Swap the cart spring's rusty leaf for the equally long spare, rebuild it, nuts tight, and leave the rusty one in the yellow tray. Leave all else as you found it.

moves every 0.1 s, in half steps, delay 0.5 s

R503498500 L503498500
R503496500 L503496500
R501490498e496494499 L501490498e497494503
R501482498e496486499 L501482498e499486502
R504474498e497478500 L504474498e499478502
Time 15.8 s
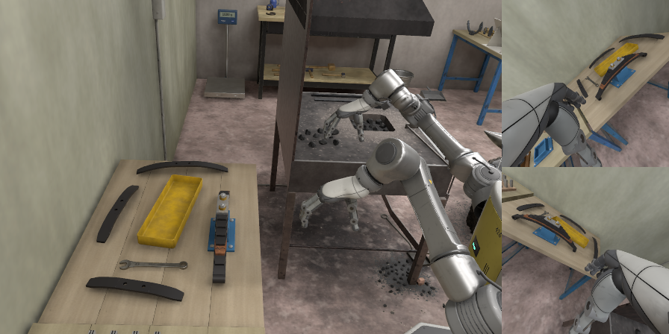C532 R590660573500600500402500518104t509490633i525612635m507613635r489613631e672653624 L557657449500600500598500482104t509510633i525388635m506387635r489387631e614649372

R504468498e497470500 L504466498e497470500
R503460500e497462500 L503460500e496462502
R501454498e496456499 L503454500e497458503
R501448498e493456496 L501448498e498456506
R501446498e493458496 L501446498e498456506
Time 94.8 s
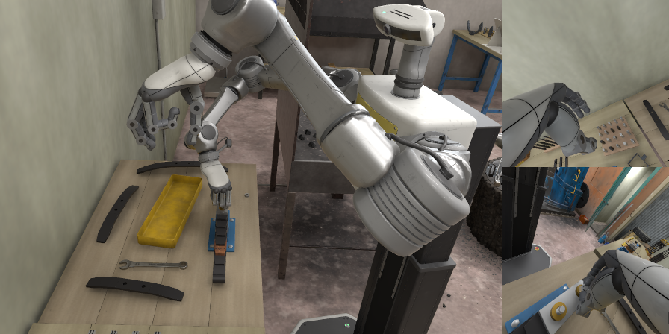C532 R486696513500600500555500416002t518538622i519565623m507547575r489544566e508617605 L471578400500600500598500520049t513482634i525417635m506417635r489456571e552569349

R504500501503378503500t501511497i502490496r500501498
R504498501503380503500t501511497r500501499
R503498503503380503500t501511496m500501499
R503500503503380503500t501511496
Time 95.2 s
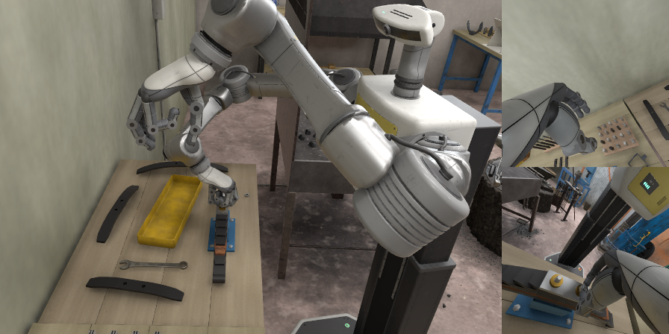C532 R486696513500600498600499491003t518537622i519565623m507547571r489545562e495621587 L471578399500600500598500520049t513482634i525417635m506417635r489456571e552569349

R502500504503378503500t501510496
R502500504500378503500t501510497
R500500503500378503500t501510497
R500500503500380503500t501510497i502489495
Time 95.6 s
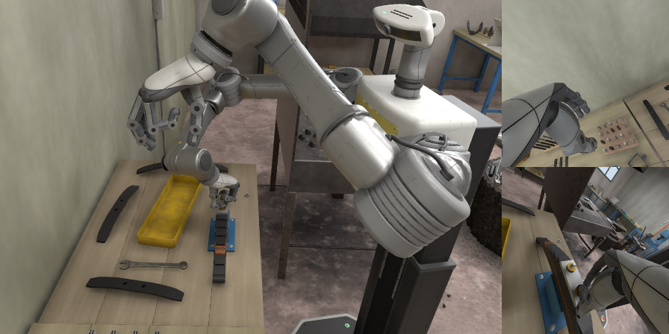C532 R487696513501600499569501572003t518538622i519565623m507548568r489546560e487617570 L471578399500600500598500520049t513482634i525417635m506417635r489456571e552569349

R500500503499378502500t501510497
R499500502499378502500t501510497
R499498502499380502500t501510497
R499498502499380502500
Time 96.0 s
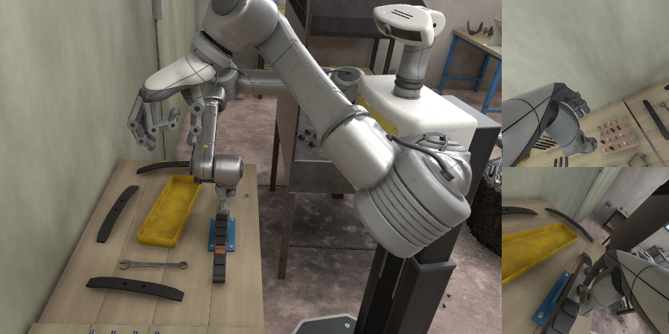C532 R487696514501600500486501599003t518538622i519565623m507549568r489546560e484609562 L471578399500600500598500520049t513482634i525417635m506417635r489456571e552569349

R499500502500380500500e536436571
R498500499500380500500
R501500498498380499500e558464598
R503500500498380499500e560486598
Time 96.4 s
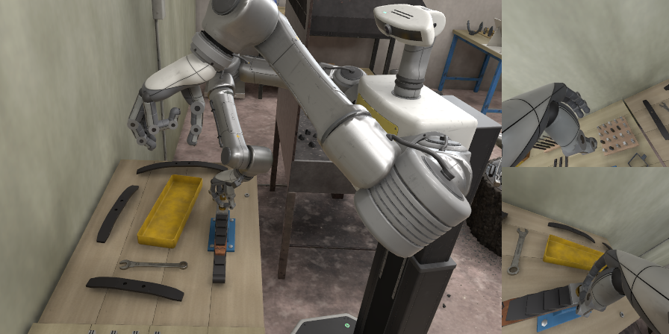C532 R487696514500600500414500551003t518538622i519565623m507549568r489546560e485598565 L471578399500600500598500520049t513482634i525417635m506417635r489456571e552569349

R503500500498380499500e536474544
R504502495497380497500e490436454
R501498496496404499500t500505499i500493498
R498496496497452500500t500499500i500498500
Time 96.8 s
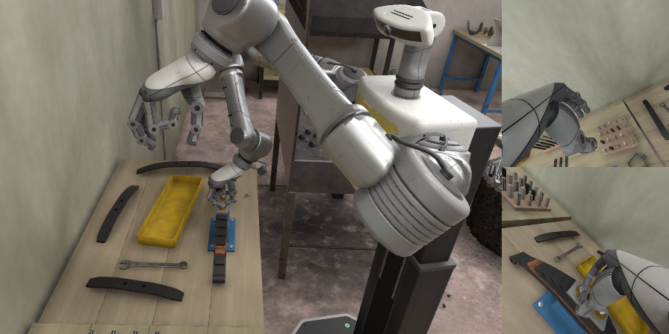C532 R486696514500600501407501464003t517537622i519565623m507549568r489546560e492585580 L471578400500600500598500520049t513482634i525417635m506417635r489456571e552570349

Rt500499500i501500500
Ri501501500
R503500503498500499500t500500499i500501500
Ri500501500
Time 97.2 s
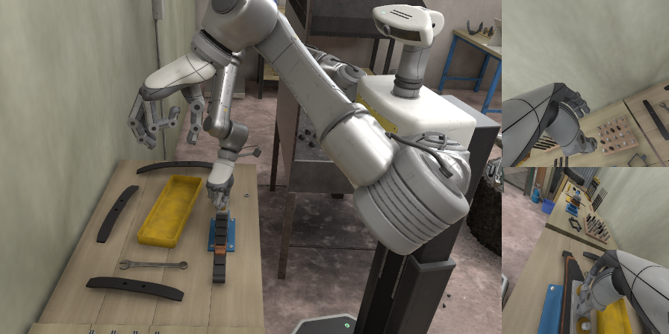C532 R486696514500600501469500405003t518538622i519565623m507549568r489546560e499576588 L471578400500600500598500520049t513482634i525417635m506417635r489456571e552569349

Rt499497499i499503499
R501500498t500497500i500504499
Ri500503499
Rt500498501i500501501m500499505r500498505
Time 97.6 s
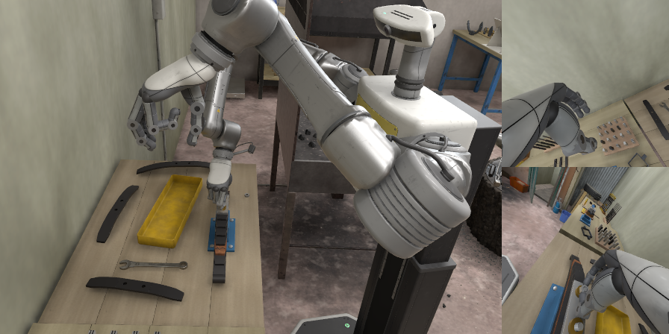C532 R486696514500600500480500402006t517535622i519566624m507549568r489546560e496570579 L471578399500600500598500520049t513482634i525417635m506417635r489456571e552569349

Ri499500501m500499506r500499506
Rm500500506r500499507
Rm500500507r500499506
Rm500500506r500499505
